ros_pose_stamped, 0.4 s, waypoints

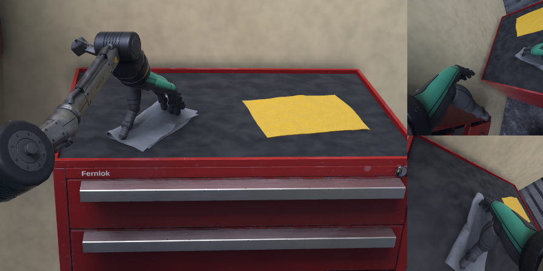R 638 -173 965, 1 0 -100, 98 18 1, 96, tips 14 -30 113, 22 123 112, 3 122 116, -13 119 114, -28 113 96. L 559 87 1224, 0 0 -100, -100 0 0, 96, tips 15 12 123, 21 -106 124, 4 -106 125, -13 -107 122, -28 -104 102. Camera -221 -1036 1541, 69 57 -44, 65 -76 3
right_pose: {position: {x: 0.6385, y: -0.1731, z: 0.9646}, orientation: {x: 0.639, y: 0.769, z: 0.003, w: 0.004}}
right_gripper: {position: 0.0960}
right_thumb: {thumb_x: 0.0144, thumb_y: -0.0303, thumb_z: 0.1129}
right_index: {index_x: 0.0217, index_y: 0.1227, index_z: 0.1124}
right_middle: {middle_x: 0.0034, middle_y: 0.1224, middle_z: 0.1158}
right_ring: {ring_x: -0.0129, ring_y: 0.1187, ring_z: 0.1144}
right_little: {little_x: -0.0277, little_y: 0.1134, little_z: 0.0956}
left_pose: {position: {x: 0.5590, y: 0.0871, z: 1.2242}, orientation: {x: 0.707, y: -0.707, z: 0.000, w: 0.000}}
left_gripper: {position: 0.0960}
left_thumb: {thumb_x: 0.0150, thumb_y: 0.0120, thumb_z: 0.1231}
left_index: {index_x: 0.0211, index_y: -0.1056, index_z: 0.1242}
left_middle: {middle_x: 0.0040, middle_y: -0.1062, middle_z: 0.1253}
left_ring: {ring_x: -0.0126, ring_y: -0.1069, ring_z: 0.1215}
left_little: {little_x: -0.0281, little_y: -0.1044, little_z: 0.1022}

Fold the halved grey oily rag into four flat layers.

right_pose: {position: {x: 0.6384, y: -0.1729, z: 0.9623}, orientation: {x: 0.639, y: 0.769, z: 0.002, w: 0.002}}
right_gripper: {position: 0.0954}
right_thumb: {thumb_x: 0.0147, thumb_y: -0.0268, thumb_z: 0.1142}
right_index: {index_x: 0.0214, index_y: 0.1229, index_z: 0.1120}
right_middle: {middle_x: 0.0041, middle_y: 0.1205, middle_z: 0.1154}
right_ring: {ring_x: -0.0129, ring_y: 0.1191, ring_z: 0.1141}
right_little: {little_x: -0.0282, little_y: 0.1153, little_z: 0.0941}
left_pose: {position: {x: 0.5594, y: 0.0871, z: 1.2240}, orientation: {x: 0.707, y: -0.707, z: 0.000, w: 0.000}}
